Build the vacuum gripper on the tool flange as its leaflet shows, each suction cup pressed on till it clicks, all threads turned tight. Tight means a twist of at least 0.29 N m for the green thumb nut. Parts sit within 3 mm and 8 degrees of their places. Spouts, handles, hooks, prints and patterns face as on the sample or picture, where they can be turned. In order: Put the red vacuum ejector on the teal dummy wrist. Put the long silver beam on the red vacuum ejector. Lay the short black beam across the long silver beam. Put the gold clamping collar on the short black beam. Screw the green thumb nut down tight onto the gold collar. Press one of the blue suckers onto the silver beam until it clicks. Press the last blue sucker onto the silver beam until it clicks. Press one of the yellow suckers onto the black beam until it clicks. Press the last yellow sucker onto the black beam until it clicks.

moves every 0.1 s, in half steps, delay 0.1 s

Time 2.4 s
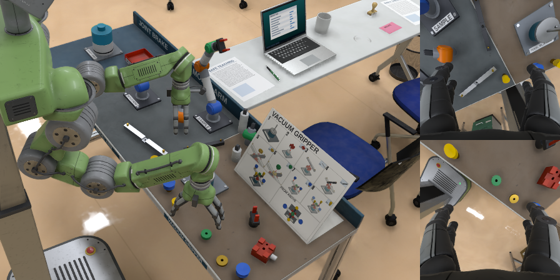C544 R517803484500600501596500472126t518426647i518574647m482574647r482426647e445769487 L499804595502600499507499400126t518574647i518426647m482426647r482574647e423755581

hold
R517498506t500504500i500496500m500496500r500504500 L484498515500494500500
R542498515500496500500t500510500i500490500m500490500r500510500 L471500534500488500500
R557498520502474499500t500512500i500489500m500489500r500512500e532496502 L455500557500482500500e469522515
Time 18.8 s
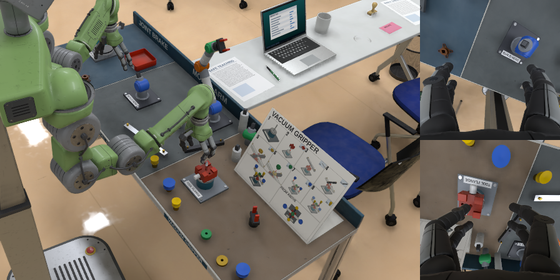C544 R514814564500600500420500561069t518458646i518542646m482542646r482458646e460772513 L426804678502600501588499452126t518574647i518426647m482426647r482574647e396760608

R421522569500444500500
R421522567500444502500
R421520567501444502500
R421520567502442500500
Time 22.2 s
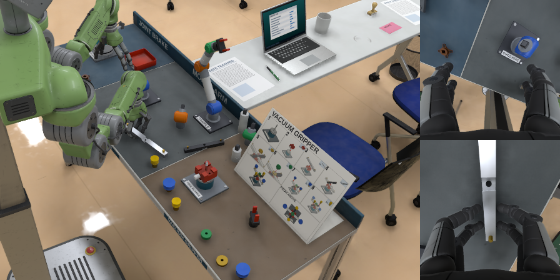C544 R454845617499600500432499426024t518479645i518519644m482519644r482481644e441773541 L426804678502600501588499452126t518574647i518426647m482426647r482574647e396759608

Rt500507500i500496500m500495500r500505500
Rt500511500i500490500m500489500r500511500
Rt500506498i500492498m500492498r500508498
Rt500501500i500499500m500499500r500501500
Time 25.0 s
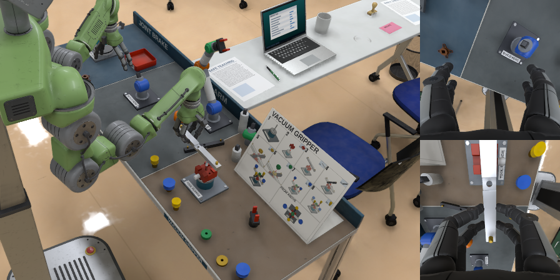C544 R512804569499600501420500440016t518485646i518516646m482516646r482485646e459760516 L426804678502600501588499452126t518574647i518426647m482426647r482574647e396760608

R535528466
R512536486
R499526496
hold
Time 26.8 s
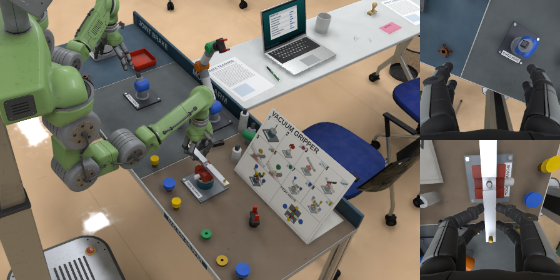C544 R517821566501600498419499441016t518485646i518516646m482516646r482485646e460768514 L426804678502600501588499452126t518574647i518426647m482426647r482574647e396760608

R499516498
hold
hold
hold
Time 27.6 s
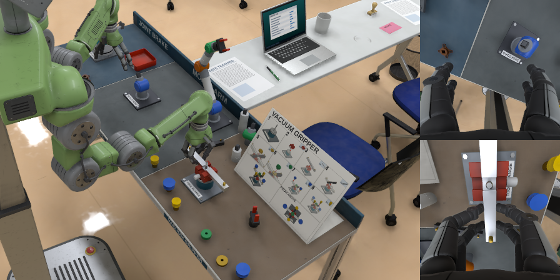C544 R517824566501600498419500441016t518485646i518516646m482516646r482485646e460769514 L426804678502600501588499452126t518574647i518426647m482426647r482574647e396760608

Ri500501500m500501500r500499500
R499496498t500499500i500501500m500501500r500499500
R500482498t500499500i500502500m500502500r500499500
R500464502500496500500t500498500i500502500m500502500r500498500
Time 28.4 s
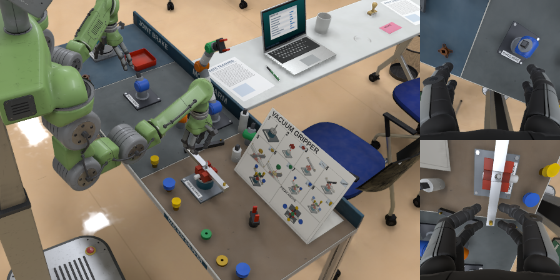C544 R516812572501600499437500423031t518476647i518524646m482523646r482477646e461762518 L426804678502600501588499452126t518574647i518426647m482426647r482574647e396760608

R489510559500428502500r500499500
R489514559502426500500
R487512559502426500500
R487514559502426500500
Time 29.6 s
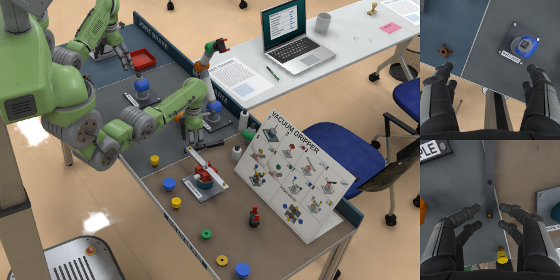C544 R511837598500600499538499407032t518476647i518524646m482524646r482476646e466763536 L426804678502600501588499452126t518574647i518426647m482426647r482574647e396760608

R499498498502500500500
hold
hold
hold
hold
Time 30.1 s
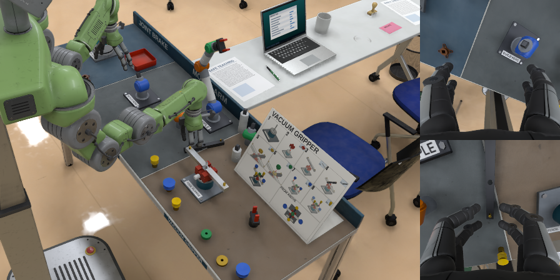C544 R511837598500600500538500407032t518476647i518524646m482524646r482476646e466763536 L426804678502600501588499452126t518574647i518426647m482426647r482574647e396760608

hold
R501512496500504500500t500502499i500497499m500497499r500503499
R503526497500506500500t500506499i500492498m500492498r500508498
R502532499t500502500i500498500m500498500r500502500
R500532498t500499501i500502501m500502501r500498501
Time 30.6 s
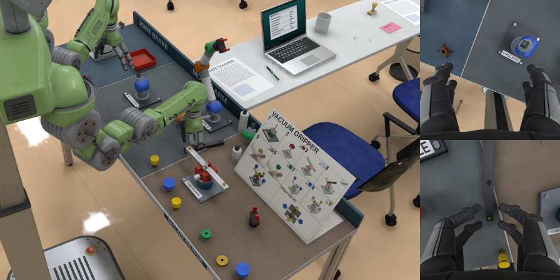C544 R511839598500600499536500407028t518478646i518522646m482521646r482479646e466764536 L426804678502600501588499452126t518574647i518426647m482426647r482574647e396760608

R499524498
R499514498
Rt500499500
R499500496
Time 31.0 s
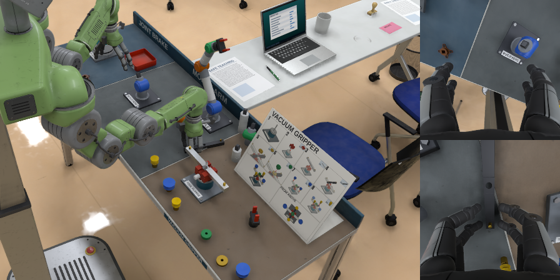C544 R511845598500600499535500406030t518478647i518523646m482523647r482477646e467765537 L426804678502600501588499452126t518574647i518426647m482426647r482574647e396760608

hold
hold
Rt500503500i500497500m500497500r500503500
Rt500509500i500492500m500492500r500508500
Rt500502499i500497499m500497499r500503499
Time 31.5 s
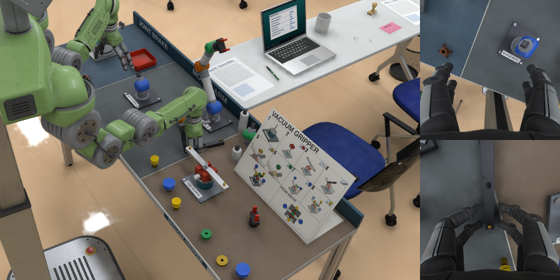C544 R511845598500600500535500406030t518477647i518523647m482523647r482477647e467765537 L426804678502600501588499452126t518574647i518426647m482426647r482574647e396760608

Rt500509497i500486496m500486496r500514496
Rt500504500i500497500m500496500r500503500
Rt500503501i500498501r500503501
Rt500502499i500495498m500494498r500506498
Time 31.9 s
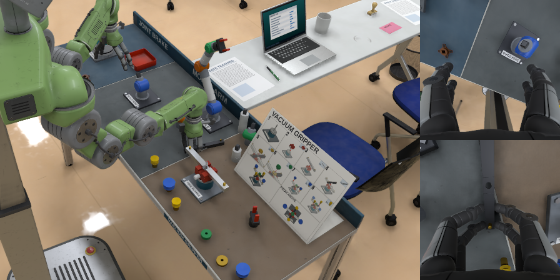C544 R511845598500600500535500406015t518485646i518515646m482515646r482484646e467765537 L426804678502600501588499452126t518574647i518426647m482426647r482574647e396760608

Rt500511494i500481491m500481491r500519491
Rt500519490i500471484m500471484r500529484
Rm500471484
R499496498
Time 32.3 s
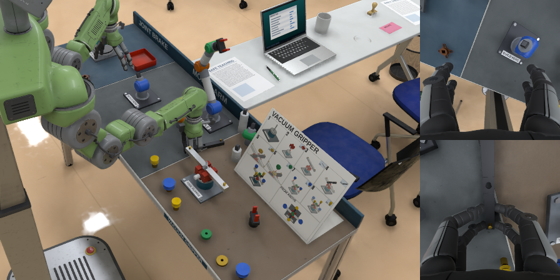C544 R511845598500600500535500406012t518486645i518513645m482514645r482486645e467765537 L426804678502600501588499452126t518574647i518426647m482426647r482574647e396760608

R499486498
R501470496
R510448484500496500500i500474486m500473485
R522428470502488499500
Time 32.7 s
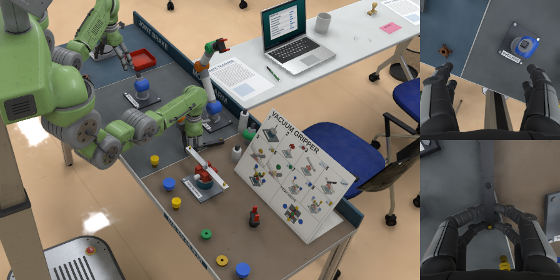C544 R511843598500600500535500406012t518486645i518513645m482513645r482486645e467765536 L426804678502600501588499452126t518574647i518426647m482426647r482574647e396760608

R533424452500482500500
R542426440500478500500
R549426436500474500500
R549426436498474500500
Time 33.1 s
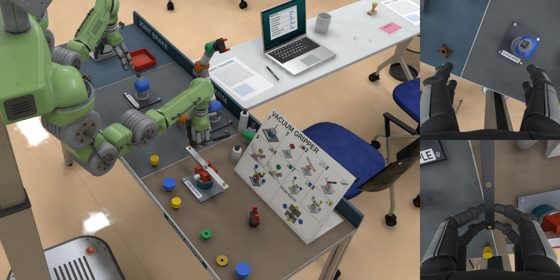C544 R518828589500600501546500411012t518486645i518513645m482513645r482486645e468761530 L426804678502600501588499452126t518574647i518426647m482426647r482574647e396760608

R549426436498474500500
R545432437498476500500e522474479
R535444449500480500500e520486484
R525460465500486500500
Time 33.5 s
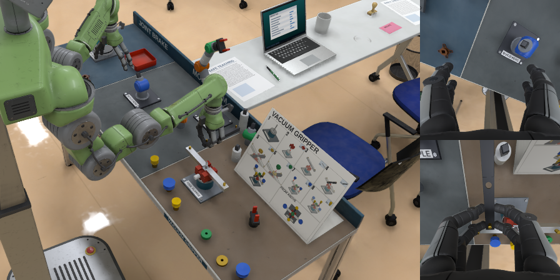C544 R528813576500600500562500421012t518486645i518513645m482513645r482486645e471755524 L426804678502600501588499452126t518574647i518426647m482426647r482574647e396760608

R513478481500492500500
R504492491
hold
hold
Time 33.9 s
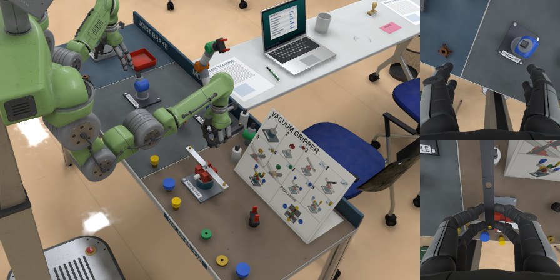C544 R532808572500600500567500426012t518486645i518513645m482513645r482486645e473753522 L426804678502600501588499452126t518574647i518426647m482426647r482574647e396760608

B499500500
B491500500
B477500500
B461500500
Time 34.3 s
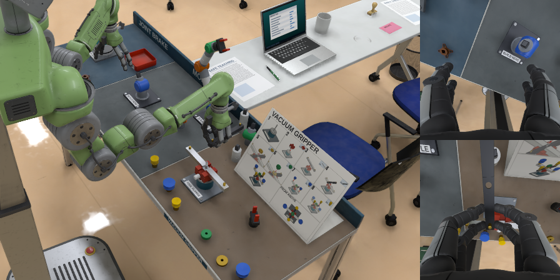C544 R532808572500600500567500426012t518486645i518513645m482513645r482486645e472753521 L426804678502600501588499452126t518574647i518426647m482426647r482574647e395760607

B450500501
B446500501
B450500501
B459500500
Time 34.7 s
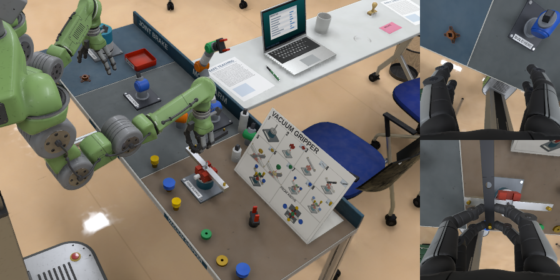C544 R514807562500600500567500426012t518486645i518513645m482513645r482486645e454753512 L408803668502600502588499452126t518574647i518426647m482426647r482574647e378760597

B475500500
hold
hold
hold
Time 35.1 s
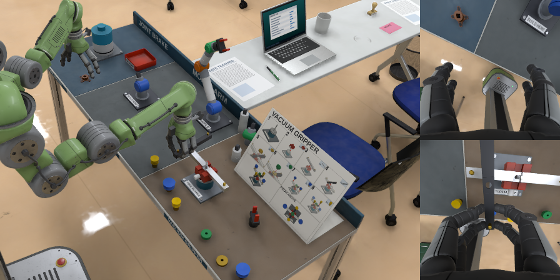C544 R502807555500600501567500426012t518486645i518513645m482513645r482486645e445753506 L396803661503600502588498452126t518574647i518426647m482426647r482574647e368760592

hold
hold
hold
hold
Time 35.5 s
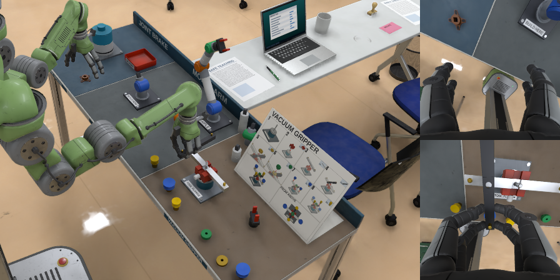C544 R505808556500600500567500426012t518486645i518513645m482513645r482486645e445753506 L398804663502600501588499452126t518574647i518426647m482426647r482574647e368760592

hold
hold
hold
hold
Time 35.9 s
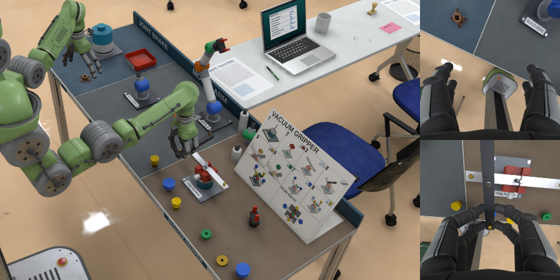C544 R504808556500600500567500426012t518486645i518513645m482513645r482486645e445753507 L398804663502600501588499452126t518574647i518426647m482426647r482574647e368760592

hold
hold
hold
R499498498
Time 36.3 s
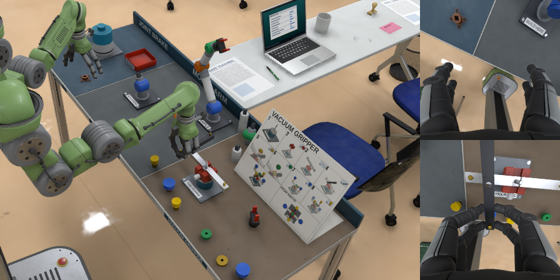C544 R504808556500600500567500426012t518486645i518513645m482513645r482486645e445753506 L398804662502600501588499452126t518574647i518426647m482426647r482574647e368760592

R499498498
hold
hold
hold
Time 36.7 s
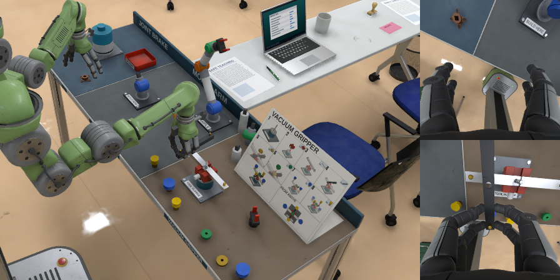C544 R504808556500600500567500426012t518486645i518513645m482513645r482486645e445753506 L398804663502600501588499452126t518574647i518426647m482426647r482574647e368760592

R510500486500504500500
R523502473500508500500
R537502458500512500500
R544502449500514498500
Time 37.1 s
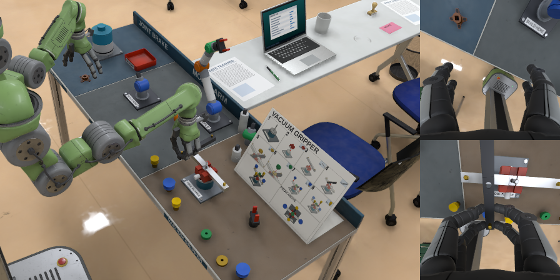C544 R506808554500600500565500424012t518486645i518513645m482513645r482486645e446753506 L398804662502600501588499452126t518574647i518426647m482426647r482574647e368760592

R535508457500510498500
R519516474500506498500
R507512487
hold
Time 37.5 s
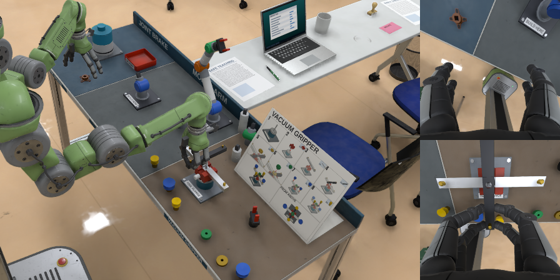C544 R514811545500600500559500419012t518486645i518513645m482513645r482486645e450754502 L398804662502600501588499452126t518574647i518426647m482426647r482574647e368760592

hold
hold
hold
hold
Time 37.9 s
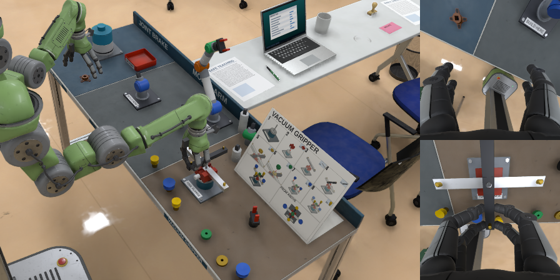C544 R514811545500600500559500419012t518486645i518513645m482513645r482486645e450754502 L398804662502600501588499452126t518574647i518426647m482426647r482574647e368760592

hold
R497506497502500500500
R495514497
R497516495t500518491i500474487m500474487r500528485
R499516498
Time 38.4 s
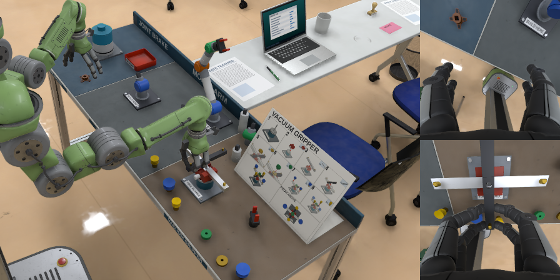C544 R514813545500600500559500419012t518486645i518513645m482513645r482486645e449755502 L398804662502600501588499452126t518574647i518426647m482426647r482574647e368760592

R499524498
R497532497
R497534495
R497530495
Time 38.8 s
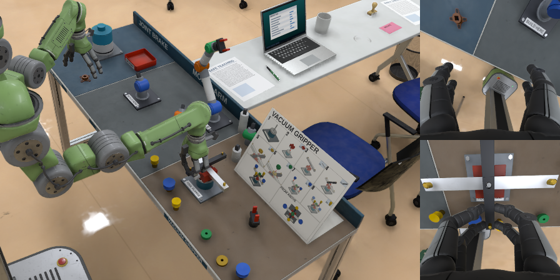C544 R514819545500600500559500419011t518486645i518513645m482513645r482486645e449758502 L398804662502600501588499452126t518574647i518426647m482426647r482574647e368760592

R497524497
R497518497
R497512497m500473486r500528484
hold
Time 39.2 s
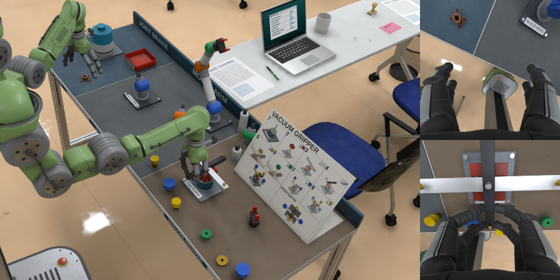C544 R514824545501600501559500419011t519486645i518513645m482514645r482486645e449760502 L398804662502600501588499452126t518574647i518426647m482426647r482574647e368760592

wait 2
Rt500513494i500480490m500479490r500522489
Rt500505498i500493497m500492497r500508497
R499498498t500499500i500501500m500501500r500499500
R499494498t500499500i500501500m500501500r500499500
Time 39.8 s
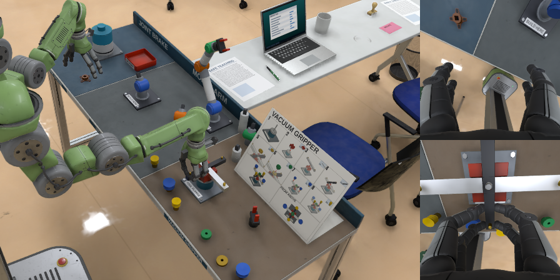C544 R514824545500600500559500419013t519486645i518514645m482514645r482486645e449761502 L398804662502600501588499452126t518574647i518426647m482426647r482574647e368760592

R499482498t500498500i500501500m500502500r500499500
R499468498t500498500i500501500m500502500r500499500
R499460498t500497500i500502500m500503500r500498500
R499462498t500498500i500503500m500503500r500497500
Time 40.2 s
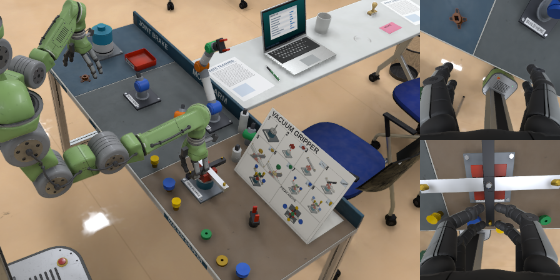C544 R514819545500600501559500419018t519482645i518516645m482517646r482484645e449758502 L398804662502600501588499452126t518574647i518426647m482426647r482574647e368760592

R499476498t500497501i500504501m500504501r500496501
Ri500504501r500496501
Rt500497501
Rm500502500
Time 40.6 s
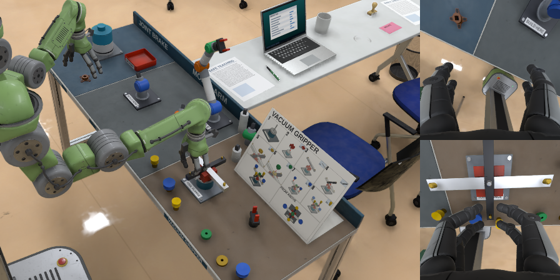C544 R514816545500600500559500419024t519480646i518520646m482521646r482480646e449757502 L398804662502600501588499452126t518574647i518426647m482426647r482574647e368760592

R499498498i500502500r500498500
Rt500492503i500509503m500508503r500492503
Rt500475505i500525505m500525505r500475505
Rt500459502i500541502m500541502r500459502
Rt500459498i500543497m500544497r500456497
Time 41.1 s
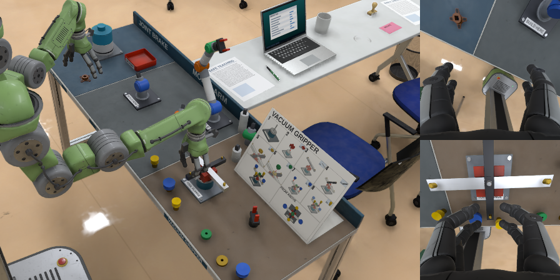C544 R514816545500600500559500419045t519470649i518530649m482530650r482470649e449757502 L398804662502600501588499452126t518574647i518426647m482426647r482574647e368760592

Ri500531495m500531495r500469495
Rt500484496
hold
Rt500496499
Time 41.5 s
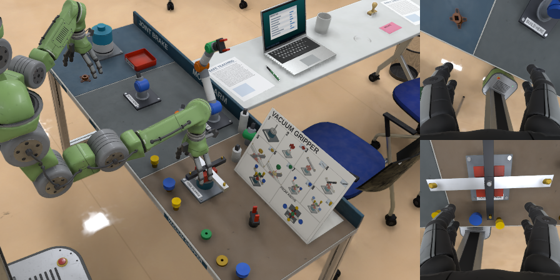C544 R514816545500600500559500419126t519429647i518572647m482572647r482428647e449757502 L398804662502600501588499452126t518574647i518426647m482426647r482574647e368760592

Rt500501500
R499496496t500507500i500497500m500497500r500503500
R500478494500502500500t500513500i500491500m500492500r500509500
R503464486500504500500t500512500i500488500m500488500r500512500
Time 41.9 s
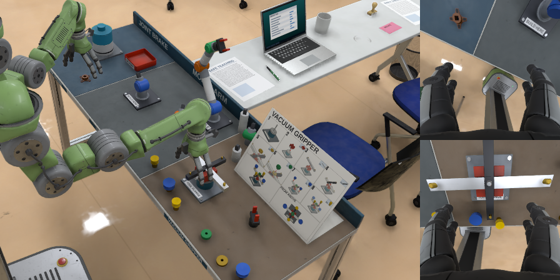C544 R514815545500600500559500419126t519429647i518572647m482572647r482428647e449756502 L398804662502600501588499452126t518574647i518426647m482426647r482574647e368760592

R515476456500514500500t500510500i500488500m500489500r500511500
R525502424500526500500t500506500i500488500m500489500r500511500
R530522404500532500500t500505500i500488500m500489500r500511500
R533532401500534500500t500504500i500488500m500489500r500511500
